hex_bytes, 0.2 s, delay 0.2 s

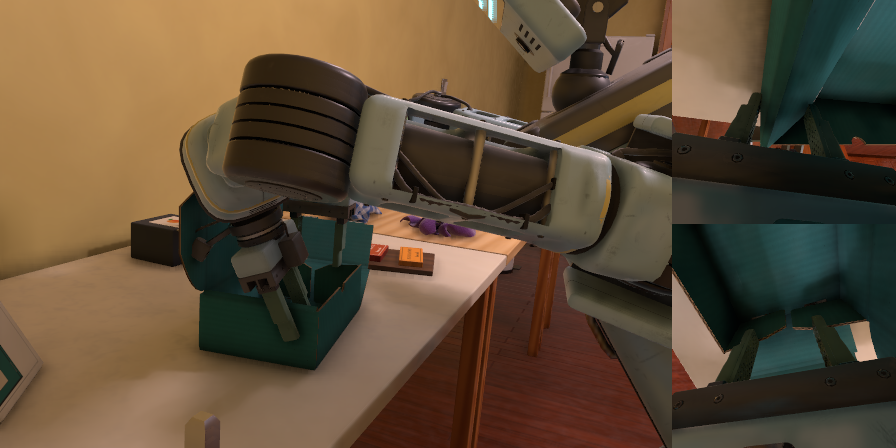R -16 269 995, 0 100 0, -96 -1 29, 61. L -34 297 773, 39 92 6, 26 -18 95, 49. Base. Camera 1135, 1 21 98, 100 -6 0

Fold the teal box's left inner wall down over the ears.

80080080080080080071381D7C68518947F67C8AFF800800800
